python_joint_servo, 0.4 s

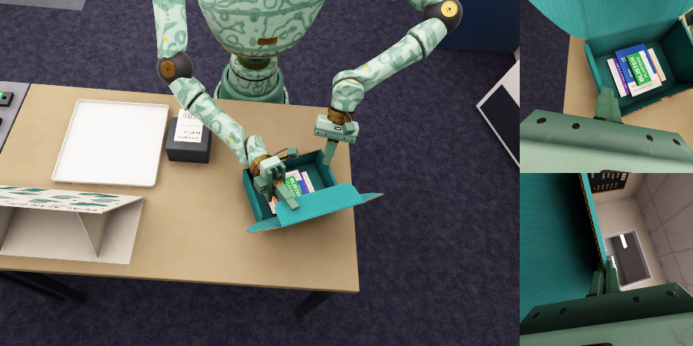R joints 47 11 -67 55 -84 -48 62, 674 -50 956, 93 28 24, -25 -3 97, 2. L joints 75 35 -105 102 49 -59 83, 512 105 851, 51 -23 -83, -41 -91 0, 0. Torso joints 363. Base. Camera 971 -241 1745, -44 15 -88, 20 98 6
right.servo_j([0.820, 0.187, -1.169, 0.965, -1.471, -0.829, 1.079])
right.gripper.move(0.002)
left.servo_j([1.315, 0.609, -1.835, 1.780, 0.848, -1.027, 1.453])
left.gripper.move(0.000)
torso.move(0.363)
base.move(0.000, 0.000, 0.000)

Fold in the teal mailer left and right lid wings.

right.servo_j([0.686, 0.330, -1.028, 1.441, -0.931, -0.713, 0.367])
right.gripper.move(0.000)
left.servo_j([1.307, 0.600, -1.847, 1.758, 0.867, -1.020, 1.439])
torso.move(0.362)
base.move(0.000, 0.000, 0.001)
